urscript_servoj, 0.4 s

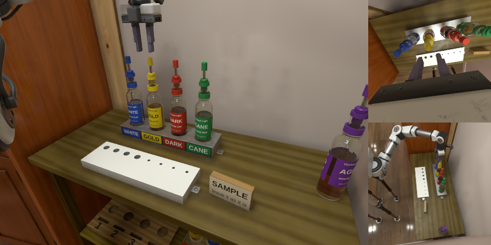R joints -60 110 79 90 70 100 143, 750 104 346, 1 0 -100, 4 -100 0, 33. Torso joints 645. Base. Camera 176 -319 457, 78 40 -48, 44 -90 -4
servoj([-1.0455, 1.9154, 1.3795, 1.5784, 1.2258, 1.7463, 2.5041])
rq_move(179)
set_torso([0.645])
set_base([0.000, 0.000, 0.0000])

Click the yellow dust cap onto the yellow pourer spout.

servoj([-1.2282, 1.9527, 1.2610, 1.8090, 1.1242, 1.7594, 2.4176])
set_base([0.000, 0.000, -0.0001])
